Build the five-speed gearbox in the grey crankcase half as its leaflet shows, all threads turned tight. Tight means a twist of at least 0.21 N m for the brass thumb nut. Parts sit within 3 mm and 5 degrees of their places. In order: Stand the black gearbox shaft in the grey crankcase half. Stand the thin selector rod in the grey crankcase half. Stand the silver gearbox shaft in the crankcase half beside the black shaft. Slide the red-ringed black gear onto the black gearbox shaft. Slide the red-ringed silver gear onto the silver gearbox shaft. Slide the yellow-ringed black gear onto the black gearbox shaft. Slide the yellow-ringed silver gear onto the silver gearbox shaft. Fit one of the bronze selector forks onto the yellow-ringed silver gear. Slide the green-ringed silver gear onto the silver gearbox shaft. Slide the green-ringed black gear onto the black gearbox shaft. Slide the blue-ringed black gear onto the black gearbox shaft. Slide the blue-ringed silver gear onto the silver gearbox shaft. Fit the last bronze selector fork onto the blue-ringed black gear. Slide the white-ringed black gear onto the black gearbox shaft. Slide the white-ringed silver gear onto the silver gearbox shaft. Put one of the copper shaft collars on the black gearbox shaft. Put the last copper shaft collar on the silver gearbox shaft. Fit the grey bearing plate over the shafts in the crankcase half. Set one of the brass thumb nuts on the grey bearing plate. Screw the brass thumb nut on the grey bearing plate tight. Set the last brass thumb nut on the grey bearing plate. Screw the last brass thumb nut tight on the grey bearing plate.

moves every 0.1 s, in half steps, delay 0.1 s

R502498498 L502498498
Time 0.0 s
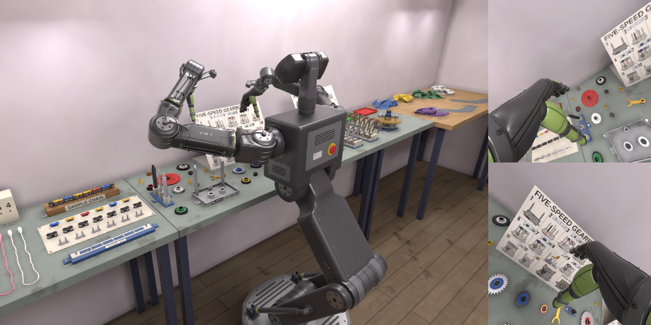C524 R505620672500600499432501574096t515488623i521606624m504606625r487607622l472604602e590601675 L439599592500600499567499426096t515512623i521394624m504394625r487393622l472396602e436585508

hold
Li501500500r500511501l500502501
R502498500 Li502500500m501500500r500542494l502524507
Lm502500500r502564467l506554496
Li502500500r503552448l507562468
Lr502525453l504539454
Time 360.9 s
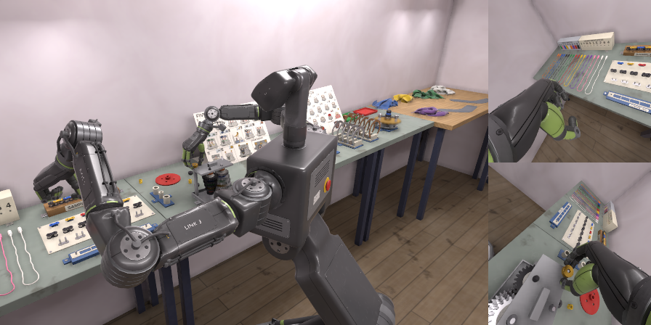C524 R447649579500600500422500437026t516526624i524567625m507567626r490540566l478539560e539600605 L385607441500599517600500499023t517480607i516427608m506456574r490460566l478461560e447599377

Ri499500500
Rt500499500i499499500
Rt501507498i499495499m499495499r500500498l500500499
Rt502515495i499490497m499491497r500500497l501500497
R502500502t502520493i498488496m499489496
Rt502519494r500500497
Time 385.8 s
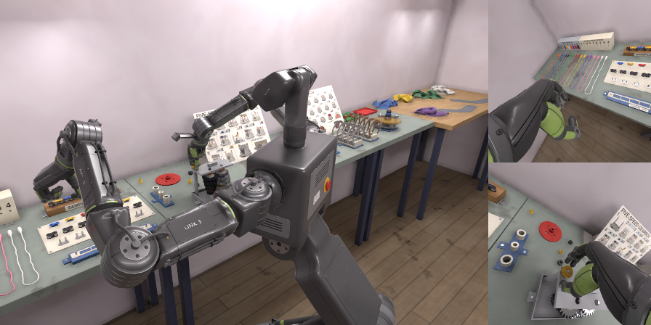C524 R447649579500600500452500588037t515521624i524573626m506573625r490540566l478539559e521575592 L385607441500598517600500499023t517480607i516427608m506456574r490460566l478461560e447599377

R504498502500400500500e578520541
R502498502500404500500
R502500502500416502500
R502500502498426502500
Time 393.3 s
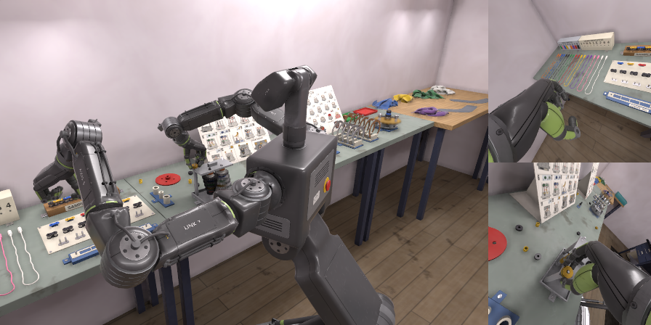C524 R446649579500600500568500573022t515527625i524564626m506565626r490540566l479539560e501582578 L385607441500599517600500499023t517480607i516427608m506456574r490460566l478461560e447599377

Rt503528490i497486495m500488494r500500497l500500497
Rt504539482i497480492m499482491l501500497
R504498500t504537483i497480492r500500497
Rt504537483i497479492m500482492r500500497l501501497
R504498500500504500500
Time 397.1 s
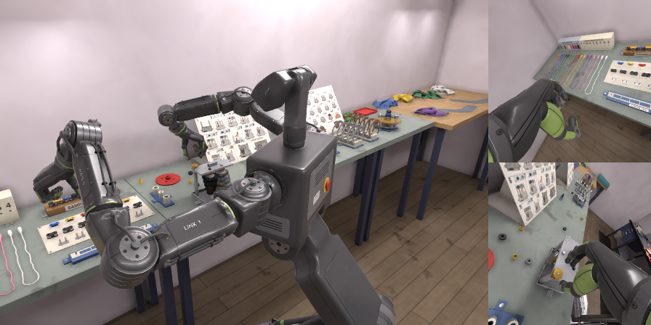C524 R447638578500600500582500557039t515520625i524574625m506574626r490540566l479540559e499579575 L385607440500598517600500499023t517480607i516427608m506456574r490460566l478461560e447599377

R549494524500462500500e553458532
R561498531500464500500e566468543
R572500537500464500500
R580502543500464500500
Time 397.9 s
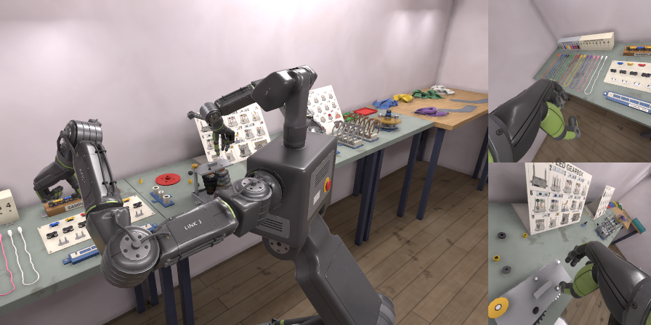C524 R476638594500600500540500592041t515518625i524575625m506575626r490540566l479540559e533569594 L385607441500598517600500499023t517480607i516427608m506456574r490460566l478461560e447599377

R598512550500468500500
R598512550500468500500
R598512550500470500500
R596514548500470500500e644608506
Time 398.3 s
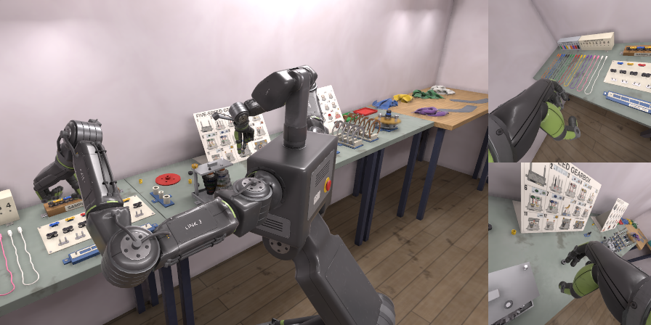C524 R495640603500600500519500598041t515518625i524575625m506575626r490540566l479540559e562577603 L385607441500598517600500499023t517480607i516427608m506456574r490460566l478461560e447599377

R596516548500470498500e640634490
R598518550500472498500
R600518550502472500500
R596518548502470500500
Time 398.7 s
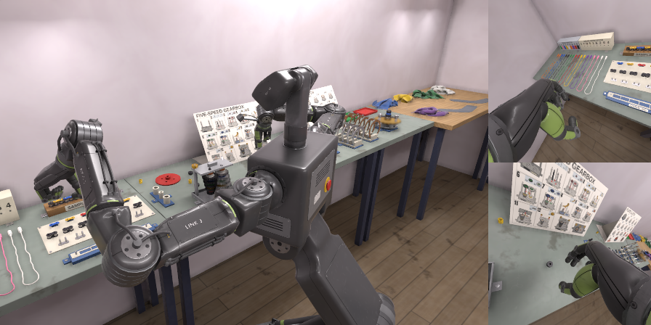C524 R518644615500600499495501600042t515518625i524575625m506575626r490540566l479540559e592602600 L386607441500599517600500499023t517480607i516427608m506456574r490460566l478461560e447599377

R596520548500470500500
R596524550500470500500
R596526550502468500500
R594528548502468498500e547556420
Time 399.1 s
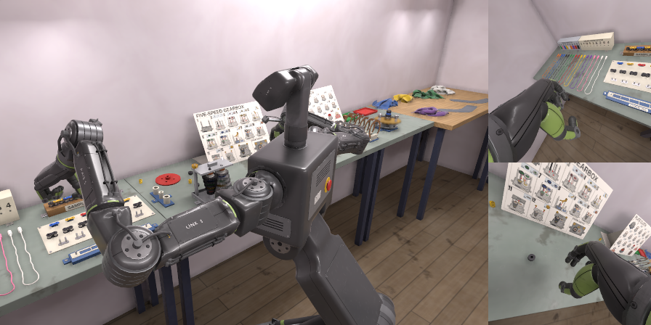C524 R538648626499600500473500596042t515518625i524575625m506575626r490540566l479540559e613624582 L386607441500599517600500499023t517480607i516427608m506456574r490460566l478461560e447599377

R592530548500466498500e533546432
R588532548500464500500e524532445
R584536544502462500500e518520457
R578540541502462500500e511514472
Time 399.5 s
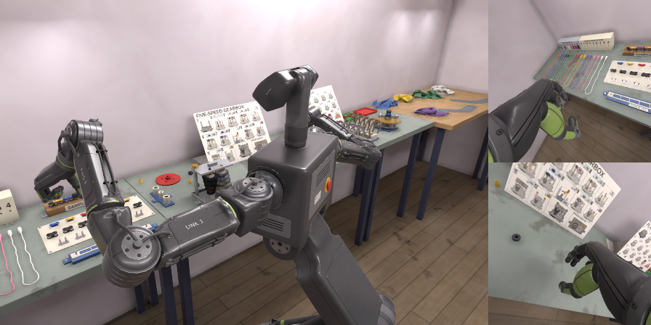C524 R558655637499600499449500586042t515518625i524575625m506575626r490540566l479540559e621633567 L386607441500599517600500499023t517480607i516427608m506456574r490460566l478461560e447599377

R570542535502462500500e503512484
R557546530502462500500e498508496
R543550524502462498500e494506504
R529548517502464498500
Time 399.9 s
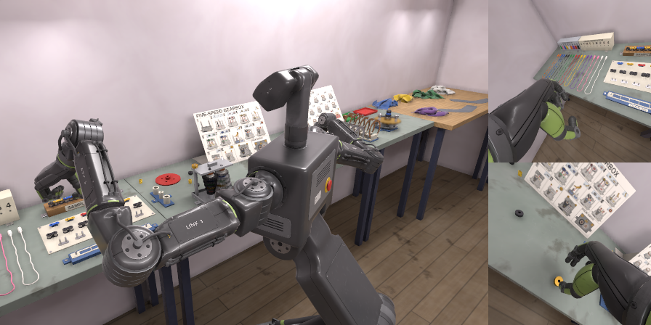C524 R572665644499600499427500569042t515518625i524575625m506575626r490540566l479540559e622636563 L386607441500599517600500499023t517480607i516427608m506456574r490460566l478461560e447599377

R516542509502470500500
R508532506502478500500
R502516502
R498502500500496498500
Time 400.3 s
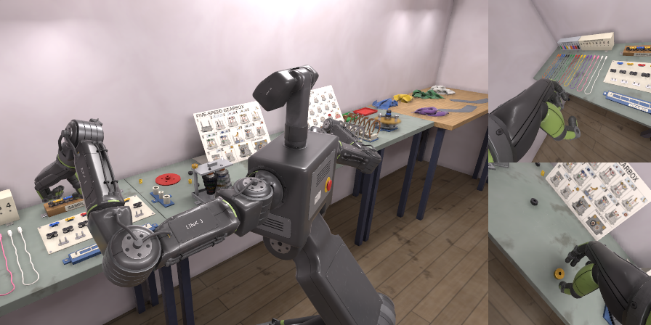C524 R576673646499600500415499553042t515518625i524575625m506575626r490540566l479540559e620637565 L386607441500599517600500499023t517480607i516427608m506456574r490460566l478461560e447599377

R498498498
hold
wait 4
R496498498
hold
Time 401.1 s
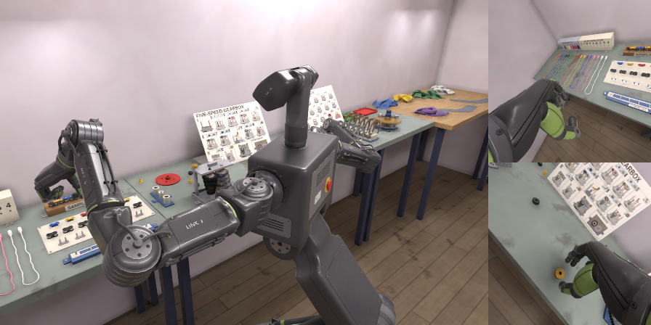C524 R576673646500600500415500553042t515518625i524575625m506575626r490540566l479540559e620637565 L386607441500599517600500499023t517480607i516427608m506456574r490460566l478461560e447599377

hold
R498500500
hold
hold
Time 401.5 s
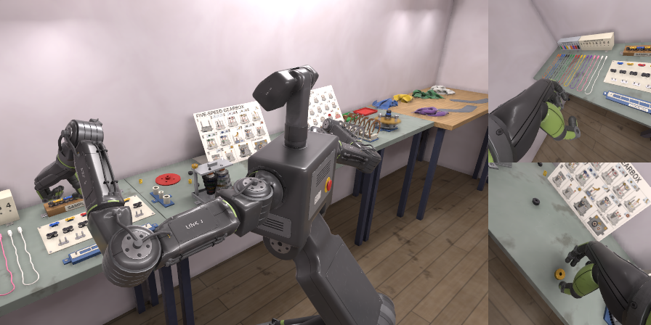C524 R576673646500600500415500553042t515518625i524575625m506575626r490540566l479540559e620637565 L386607441500599517600500499023t517480607i516427608m506456574r490460566l478461560e447599377

R498510502
R498522502
R498530502
R498532502
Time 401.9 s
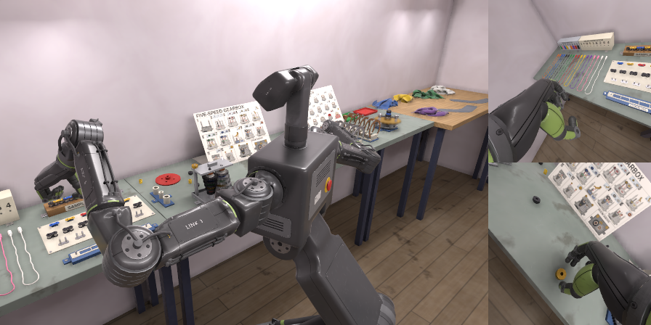C524 R575676646500600500415500553042t515518625i524575625m506575626r490540566l479540559e620637565 L386607441500599517600500499023t517480607i516427608m506456574r490460566l478461560e447599377

R498530500
R498526498e494516496
R500516498
R500504500
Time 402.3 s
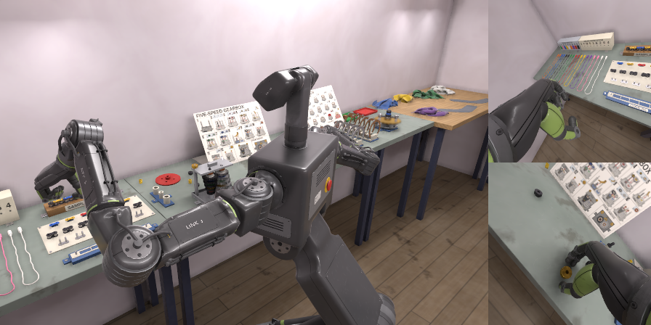C524 R575683646500600500415500553042t515518625i524575625m506575626r490540566l479540559e619640565 L386607441500599517600500499023t517480607i516427608m506456574r490460566l478461560e447599377

hold
hold
Rt501500500
Rm501501500
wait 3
R502502500t500505500i500496500m500495500
hold
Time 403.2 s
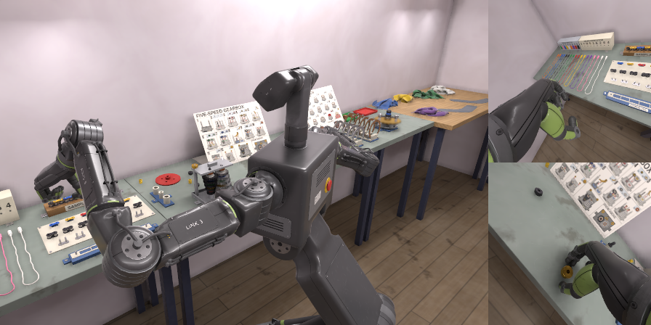C524 R575683646500600500415500553042t515518624i524575625m507575625r490540566l479540559e619640565 L386607441500599517600500499023t517480607i516427608m506456574r490460566l478461560e447599377

Ri500496500m499495500
Rt500505500i500496500m500495500
Rt500505500i500496500m500495500
Rt500505500i500496500m500495500
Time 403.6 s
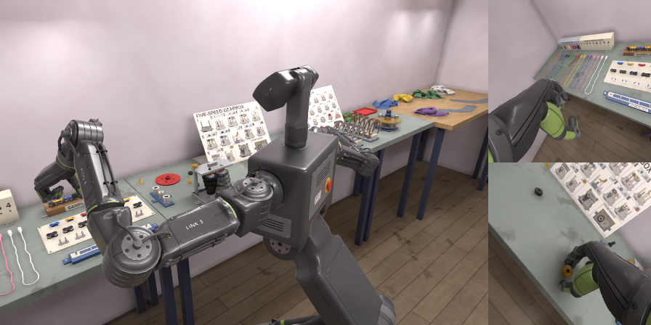C524 R576683646500600500415500553034t515521625i524570625m506570625r490540566l479540559e619640565 L386607441500599517600500499023t517480607i516427608m506456574r490460566l478461560e447599377

Rt500506500i500496500m500495500
Rt500506500i500496501m500495500
Rt500507500i500496501m500495500
Rt500507499i500495500m500494500
